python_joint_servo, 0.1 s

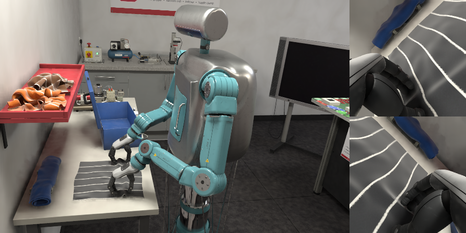R joints 6 26 -48 115 -11 -75 57, 353 -125 15, 1 0 -100, 100 -3 1, 37, tips 14 16 125, 21 68 126, 4 69 125. L joints 8 25 -50 114 -11 -75 55, 358 110 15, 2 1 -100, -100 2 -2, 38, tips 14 -17 124, 21 -70 126, 4 -70 125. Torso joints 440. Base. Camera 405 1156 768, -21 -90 -37, -98 20 6
right.servo_j([0.100, 0.458, -0.835, 2.016, -0.190, -1.312, 0.987])
right.gripper.move(0.037)
right.move_thumb(0.014, 0.016, 0.125)
right.move_index(0.021, 0.068, 0.126)
right.move_middle(0.004, 0.069, 0.125)
left.servo_j([0.141, 0.438, -0.879, 1.986, -0.186, -1.302, 0.968])
left.gripper.move(0.038)
left.move_thumb(0.014, -0.017, 0.124)
left.move_index(0.021, -0.070, 0.126)
left.move_middle(0.004, -0.070, 0.125)
torso.move(0.440)
base.move(0.000, 0.000, 0.000)

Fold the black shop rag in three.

right.servo_j([0.102, 0.457, -0.835, 1.994, -0.196, -1.293, 0.990])
right.gripper.move(0.027)
right.move_thumb(0.015, 0.022, 0.125)
right.move_index(0.021, 0.062, 0.126)
right.move_middle(0.004, 0.064, 0.125)
left.servo_j([0.145, 0.435, -0.878, 1.964, -0.188, -1.285, 0.969])
left.gripper.move(0.028)
left.move_thumb(0.015, -0.021, 0.124)
left.move_index(0.021, -0.064, 0.126)
left.move_middle(0.004, -0.065, 0.125)
